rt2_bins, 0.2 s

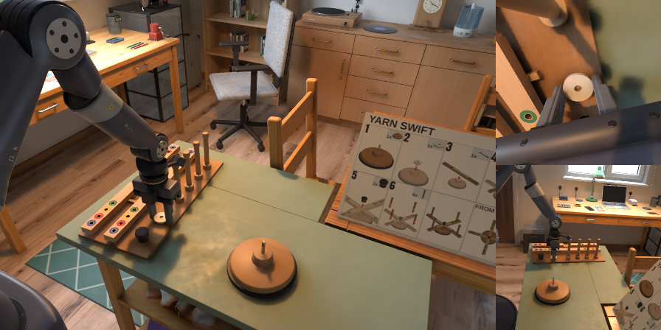R 510 -14 28, 0 0 -100, 10 -100 0, 39. Base. Camera -12 -517 682, 74 35 -57, 45 -89 2

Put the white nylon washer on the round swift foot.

0 128 128 132 128 128 128 255 128 128 128
